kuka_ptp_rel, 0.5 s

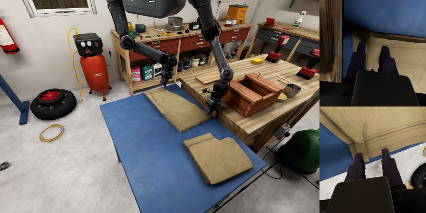R joints 1 -7 -135 66 4 -89 68, -128 26 57, 30 -17 -94, 83 -45 34, 30. L joints -49 5 41 85 -46 -31 65, -24 462 48, 10 -5 -99, 87 -48 11, 25. Torso joints 699. Base. Camera 797 544 747, -65 -38 -66, -53 85 4

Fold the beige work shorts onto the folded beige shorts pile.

R: PTP_REL {A1 4.88, A2 4.80, A3 2.57, A4 15.62, A5 -1.82, A6 -3.42, A7 -3.55}
L: PTP_REL {A1 -4.31, A2 -2.15, A3 1.27, A4 11.03, A5 -4.18, A6 -5.18, A7 2.23}
